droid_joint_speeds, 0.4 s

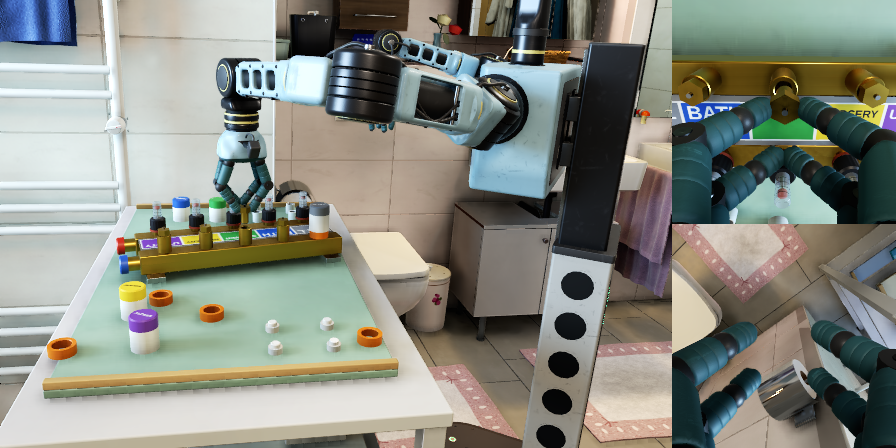R joints 96 63 -80 99 -85 104 127, 473 -309 188, 0 0 -100, -1 100 0, 34, tips 18 -25 131, 19 25 131, -19 25 131, -19 -24 131. L joints 125 71 -124 102 -80 87 77, 456 371 130, 0 0 -100, 65 76 0, 13, tips 19 15 130, 19 -14 131, -19 -7 128, -19 6 128. Torso joints 663. Base. Camera -156 1220 432, 42 -85 -31, -89 -46 4

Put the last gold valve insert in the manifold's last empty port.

[0.00, 0.00, 0.00, 0.00, 0.00, 0.00, 0.00, 0.70, 0.000, 0.000, 0.000, 0.000, 0.000, 0.000, 0.000, 0.000, 0.000, 0.000, 0.000, 0.000, -0.07, 0.01, -0.02, 0.03, -0.04, -0.09, 0.02, 1.00, 0.000, 0.000, 0.000, 0.000, 0.000, 0.000, 0.000, 0.000, 0.000, 0.000, 0.000, 0.000, 0.000, 0.000, 0.000, 0.000]
